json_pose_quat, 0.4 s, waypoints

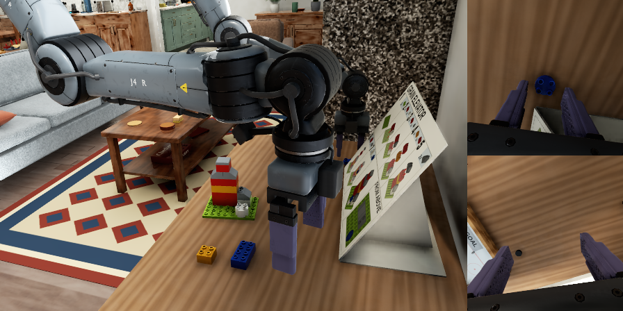R 601 -240 958, 0 0 -100, 0 100 0, 94. L 501 434 787, 0 0 -100, 97 23 0, 48. Base. Camera 743 -628 1266, -48 78 -41, 86 50 -5
{"right": {"position": [0.601, -0.240, 0.958], "rotation": [0.000, 0.000, 1.000, 0.000], "gripper": 0.094}, "left": {"position": [0.501, 0.434, 0.787], "rotation": [0.000, -0.619, -0.785, -0.002], "gripper": 0.048}, "base": [0.000, 0.000, 0.000]}

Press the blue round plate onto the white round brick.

{"left": {"position": [0.500, 0.433, 0.764], "rotation": [0.000, -0.619, -0.785, -0.003], "gripper": 0.008}}
